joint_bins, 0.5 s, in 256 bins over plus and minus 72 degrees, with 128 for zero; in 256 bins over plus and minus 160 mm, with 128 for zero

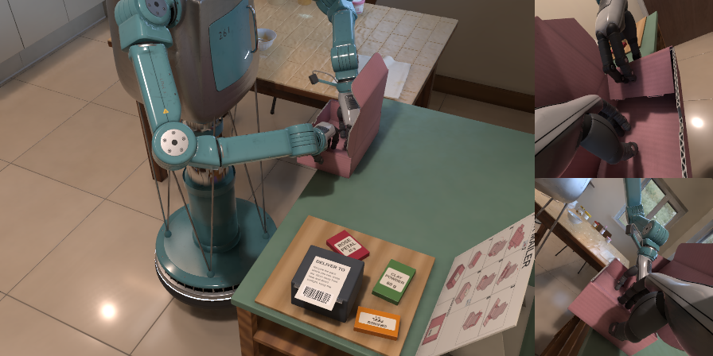R joints 40 37 -55 93 94 -51 -61, 425 -69 856, 3 30 -95, 7 95 31, 37, tips 15 25 125, 21 76 126, 4 78 125. L joints 56 31 -81 99 42 -55 26, 439 58 820, -8 8 -99, -69 72 11, 22, tips 16 -29 124, 21 -66 126, 4 -66 125. Torso joints 345. Base. Camera 832 -1138 1780, -36 66 -66, 89 46 -2

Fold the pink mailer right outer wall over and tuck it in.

137 122 116 125 106 122 148 77 128 132 128 128 128 128 128 128 128 128 128 128 128 128 128 128 83 128 128 128 128 128 128 128 128 128 128 128 128 128
